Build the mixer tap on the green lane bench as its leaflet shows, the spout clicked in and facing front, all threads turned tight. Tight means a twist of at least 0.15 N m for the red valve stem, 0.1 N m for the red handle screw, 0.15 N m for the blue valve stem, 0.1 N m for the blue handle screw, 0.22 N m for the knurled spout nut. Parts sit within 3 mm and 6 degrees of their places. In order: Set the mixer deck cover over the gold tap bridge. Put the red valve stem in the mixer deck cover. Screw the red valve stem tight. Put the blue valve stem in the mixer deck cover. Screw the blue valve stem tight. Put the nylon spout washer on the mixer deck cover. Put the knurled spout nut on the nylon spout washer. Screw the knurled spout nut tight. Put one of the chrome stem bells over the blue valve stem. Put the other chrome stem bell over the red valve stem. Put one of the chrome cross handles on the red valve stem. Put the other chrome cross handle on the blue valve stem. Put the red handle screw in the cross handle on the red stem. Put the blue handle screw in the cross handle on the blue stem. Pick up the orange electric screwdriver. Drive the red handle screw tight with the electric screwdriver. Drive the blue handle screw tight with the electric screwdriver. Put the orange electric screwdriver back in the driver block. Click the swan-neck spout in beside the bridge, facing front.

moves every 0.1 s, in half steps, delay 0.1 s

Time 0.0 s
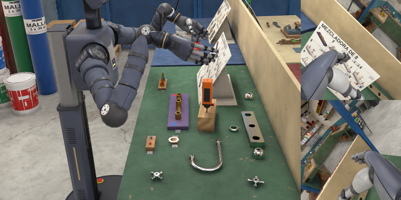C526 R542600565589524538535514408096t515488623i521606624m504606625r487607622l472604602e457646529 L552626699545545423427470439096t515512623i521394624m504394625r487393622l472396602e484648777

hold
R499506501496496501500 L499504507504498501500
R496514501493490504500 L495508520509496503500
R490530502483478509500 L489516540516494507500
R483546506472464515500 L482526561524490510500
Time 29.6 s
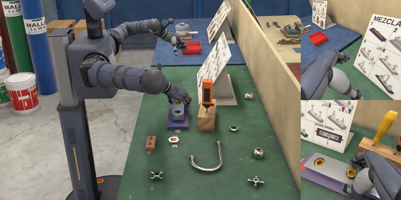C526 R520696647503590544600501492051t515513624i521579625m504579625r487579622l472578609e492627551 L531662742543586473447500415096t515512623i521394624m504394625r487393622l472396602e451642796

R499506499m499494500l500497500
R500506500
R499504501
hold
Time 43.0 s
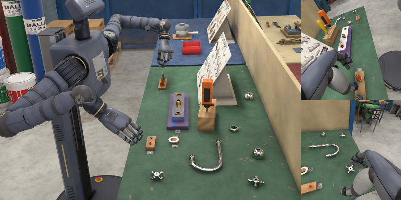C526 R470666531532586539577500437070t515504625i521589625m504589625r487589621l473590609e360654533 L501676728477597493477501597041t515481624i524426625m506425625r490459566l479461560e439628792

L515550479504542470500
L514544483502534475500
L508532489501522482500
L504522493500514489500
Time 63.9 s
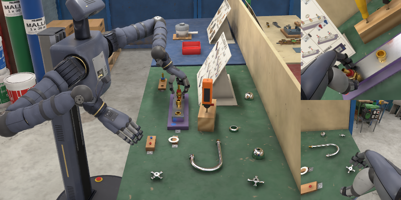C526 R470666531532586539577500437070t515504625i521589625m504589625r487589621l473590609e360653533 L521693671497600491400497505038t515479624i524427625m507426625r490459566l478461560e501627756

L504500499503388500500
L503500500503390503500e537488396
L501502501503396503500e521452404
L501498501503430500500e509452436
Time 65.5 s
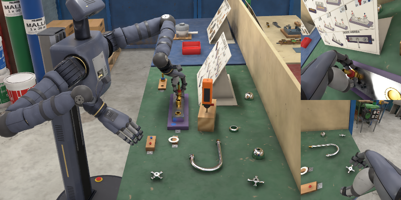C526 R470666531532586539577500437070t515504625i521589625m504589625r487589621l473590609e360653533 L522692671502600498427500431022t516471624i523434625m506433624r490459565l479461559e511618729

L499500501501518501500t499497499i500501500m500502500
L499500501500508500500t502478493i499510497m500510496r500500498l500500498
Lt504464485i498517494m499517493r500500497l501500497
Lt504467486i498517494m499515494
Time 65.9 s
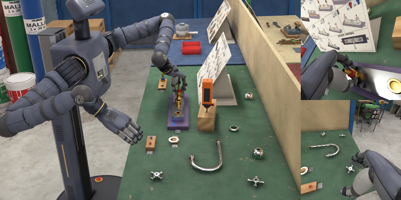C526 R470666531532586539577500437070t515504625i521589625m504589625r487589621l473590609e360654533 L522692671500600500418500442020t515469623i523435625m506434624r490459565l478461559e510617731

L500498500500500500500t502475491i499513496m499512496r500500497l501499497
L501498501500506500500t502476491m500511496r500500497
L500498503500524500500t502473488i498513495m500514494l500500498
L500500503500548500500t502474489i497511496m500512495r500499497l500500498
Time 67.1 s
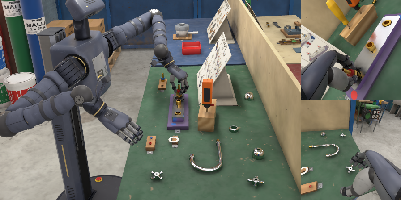C526 R470666531532586539577500437070t515504625i521589625m504589625r487589621l473590609e360654533 L521693672499600501421499561014t518466623i524438624m505436624r490458556l478459551e494617762

L503500500500560500500e490484504
L503500500499556501500t500468484i497515494m500517492r500499499e496494501
L503500500499556501500e500524508
L503500500497558500500e504548510
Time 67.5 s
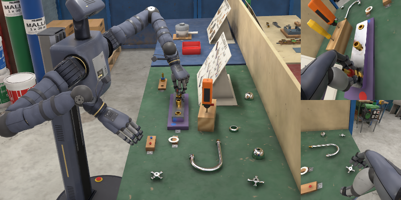C526 R470666531532586539577500437070t515504625i521589625m504589625r487589621l473590609e360654533 L521693672500600501458499591014t518466623i524438624m505436624r490458556l478458551e491615765

L503500500499560499500e510556504
L503498497500566500500t499467484e517560497
L503498497499578501500
L503500497499590501500
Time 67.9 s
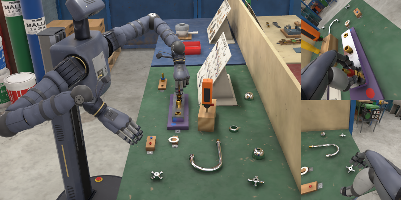C526 R470666531532586539577500437070t515504625i521589625m504589625r487589621l473590609e360653533 L522693672501600501501499600015t517466623i524438624m505436624r490457556l478458551e493626766

L503500497500600500500
L503498497500604500500
L501498496501606501500t498467483e553510417
L501500496501606501500e548502413
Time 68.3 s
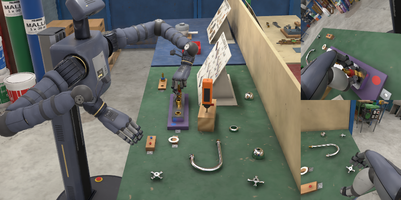C526 R470666531532586539577500437070t515504625i521589625m504589625r487589621l473590609e360653533 L522693672501600500566499575015t517466623i524438624m505436624r490457556l478458551e502631755

L499498496501606501500
L499498496500606500500e536488412
L499498496500608500500
L499498496503608500500e520484425
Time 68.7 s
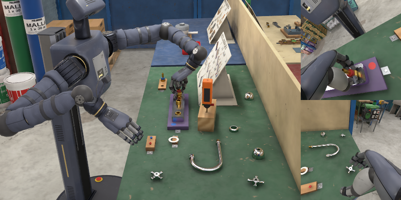C526 R470666531532586539577500437070t515504625i521589625m504589625r487589621l473590609e360653533 L523693672501600499600499507015t516467623i524438624m505436624r490457556l478458551e511631737

L496498496503606500500e515472431
L496498496503606500500e509464439
L496498496501606499500e504458450
L496498499501594499500t498478491i498509497m500511495e498454465
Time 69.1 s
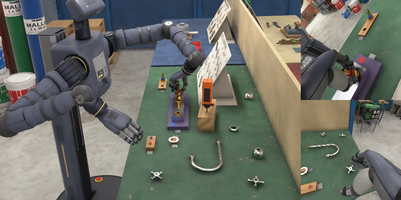C526 R470666531532586539577500437070t515504625i521589625m504589625r487589621l473590609e360653533 L523693672500600499576499435015t516467623i524438624m505436624r490457556l478458551e514626723

L494498500501554501500t499495498i500502499m500503499
L494498500501516501500t500501500i500499500m500499500
L497498500501498499500t500502500i500498500m500498500
L497498500501496499500t499503500i500497500m500496500
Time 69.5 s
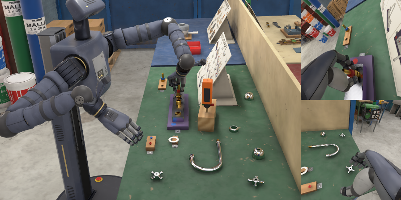C526 R470666531532586539577500437070t515504625i521589625m504589625r487589621l473590609e360654533 L523693671500600499542500409018t517469623i524437624m505435624r490457556l478458551e513620719

L497500500500496500500t499506500i500495500m500494500r500500501l500500501
L497500500500496500500t498510501i500490501m501493501r500502504l500501504
L500500500500496500500m501496501r500501504l500501503
L501500501500484500500i500496501r500502506l501502505
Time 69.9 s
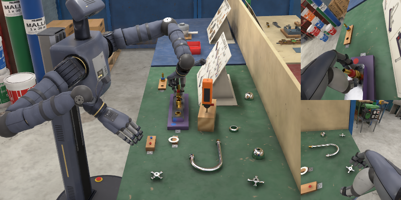C526 R470666531532586539577500437070t515504625i521589625m504589625r487589621l473590609e360654533 L522693671500600500544500410030t516475624i524431625m505429625r490458557l478459552e513621719

L501500501500444500500t500501500l500500503e500508511
L501500501500408500500r500500504l500500503
L501500501500392500500r500500502l500500502e496512538
L500500503500390500500m500499500r500500502
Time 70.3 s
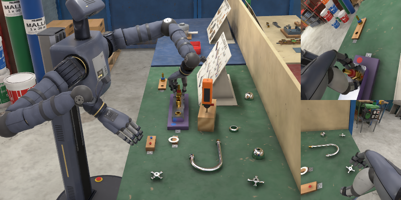C526 R470666531532586539577500437070t515504625i521589625m504589625r487589621l473590609e360653533 L522693671500600500574500433038t515480624i524427626m506427625r490459563l478460557e513622721

L499500501500390500500r500500502e484504568
L497500503500390500500r500500502l501500501
L499498501499390499500e470502588
L499500501497390500500
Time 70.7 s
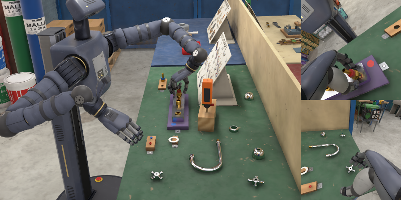C526 R470666531532586539577500437070t515504625i521589625m504589625r487589621l473590609e360654533 L522693672501600501600499509038t515479624i524427626m506426625r490459566l478460559e511624735

L499500501497390500500l500501501e456492588
L499500501499390499500
L499498501499390499500e446484579
L497498500499394499500
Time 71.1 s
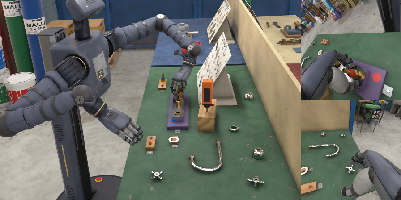C526 R470666531532586539577500437070t515504625i521589625m504589625r487589621l473590609e360653533 L522693672500600501562499579038t515479624i524427626m506426625r490459566l479461560e502623753

L497498500499410499500e458468543
L497498497499426499500
L499500499499432499500
L499500499500438500500
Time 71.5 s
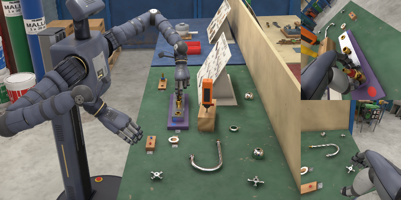C526 R470666531532586539577500437070t515504625i521589625m504589625r487589621l473590609e360653533 L522693672500600501498499600038t515479624i524427626m506426625r490459566l478461560e493616763

L497498500500446500500e491462492
L497500500500450500500e496492501
L499500499500448500500e500524511
L501500499500438500500e506548514
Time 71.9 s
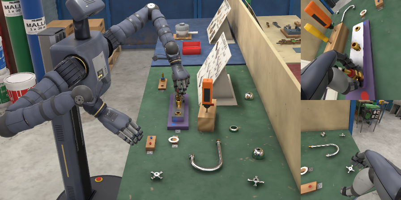C526 R470666531532586539577500437070t515504625i521589625m504589625r487589621l473590609e360653533 L521693672500600501458499591038t515479624i524427626m506426625r490459566l478461560e491610763

L503500500500426500500
L503500500499418499500
L500498497500406497500
L500498497501396499500e558490417
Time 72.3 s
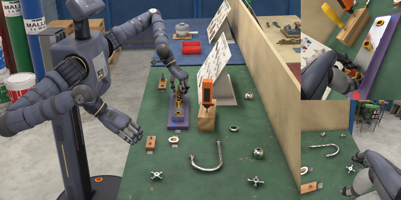C526 R470666531532586539577500437070t515504625i521589625m504589625r487589621l473590609e360653533 L522693672499600500418499558038t515479624i524427626m506426625r490459566l478461560e494617762

L501500496500390500500
L503502497501388501500e559494387
L500502500501388501500
L500500500503396500500e537504405
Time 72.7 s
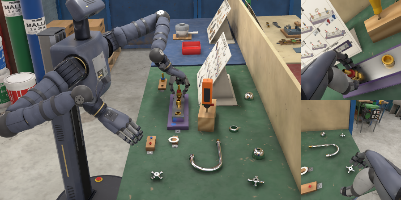C526 R470666531532586539577500437070t515504625i521589625m504589625r487589621l473590609e360653533 L522693671500600499402499482038t515479624i524427626m506426625r490459566l478461560e506616743

L497500500503436500500
L497500500504476501500
hold
hold
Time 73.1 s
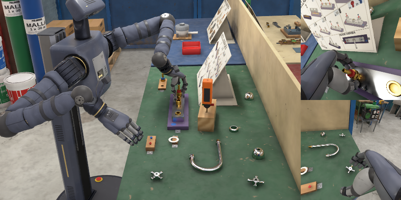C526 R470666531532586539577500437070t515504625i521589625m504589625r487589621l473590609e360653533 L522693671500600500422500438038t515479624i524427626m506426625r490459566l478461560e511617730

L501500501499456501500e507504473
L501500499499416501500e509492448
L500500497500436500500
hold
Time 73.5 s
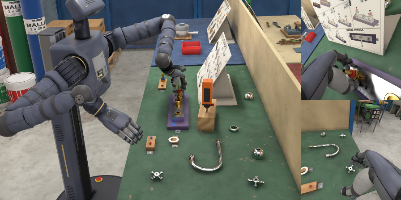C526 R470666531532586539577500437070t515504625i521589625m504589625r487589621l473590609e360653533 L522693672500600499444499417038t515479624i524427626m506426625r490459566l478461560e512617725

L500500503500496500500
L500500503
hold
Lt500496500i500504500m500504500
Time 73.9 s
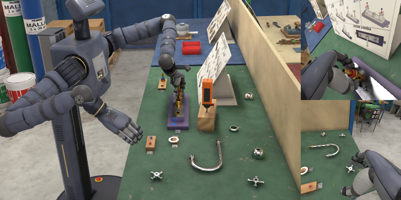C526 R470666531532586539577500437070t515504625i521589625m504589625r487589621l473590609e360654533 L522693672500600499453499412038t515479624i524427626m506426625r490459566l478461560e512617723

L499500499500490500500t500495499i499503499m500503499l500500499e498486487
L499500501500480500500t501485497i499508498m500508498r500500497l501500498e497474480
L501498501500484500500t500497500i500505500m501505500r500501500l501500500
Lt499499501i500502501l500500501
